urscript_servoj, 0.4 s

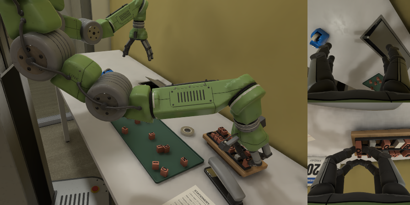R joints 17 8 38 58 42 -94 -90, 647 -312 75, 45 9 -89, -21 98 0, 7, tips 18 -11 145, 18 12 146, -18 5 143, -18 -5 143. L joints 34 -21 83 53 115 153 -129, 409 421 162, 0 0 -100, 86 -50 0, 126, tips 18 74 147, 18 -74 147, -18 -74 147, -18 74 147. Torso joints 687. Base. Camera 233 -716 504, 21 85 -48, 98 -21 6
servoj([0.2966, 0.1316, 0.6621, 1.0073, 0.7246, -1.6486, -1.5745]) # right
rq_move(241) # right
set_thumb([0.018, -0.011, 0.145]) # right
set_index([0.018, 0.012, 0.146]) # right
set_middle([-0.018, 0.005, 0.143]) # right
set_ring([-0.018, -0.005, 0.143]) # right
servoj([0.5993, -0.3703, 1.4462, 0.9294, 2.0130, 2.6771, -2.2538]) # left
rq_move(0) # left
set_thumb([0.018, 0.074, 0.147]) # left
set_index([0.018, -0.074, 0.147]) # left
set_middle([-0.018, -0.074, 0.147]) # left
set_ring([-0.018, 0.074, 0.147]) # left
set_torso([0.687])
set_base([0.000, 0.000, 0.0000])

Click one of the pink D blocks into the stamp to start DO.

servoj([0.2963, 0.1366, 0.6476, 0.9998, 0.7166, -1.6273, -1.5866]) # right
rq_move(255) # right
set_thumb([0.018, 0.016, 0.129]) # right
set_index([0.018, -0.029, 0.119]) # right
set_middle([-0.018, -0.026, 0.120]) # right
set_ring([-0.018, 0.027, 0.120]) # right
servoj([0.5980, -0.3688, 1.4452, 0.9287, 2.0127, 2.6769, -2.2526]) # left
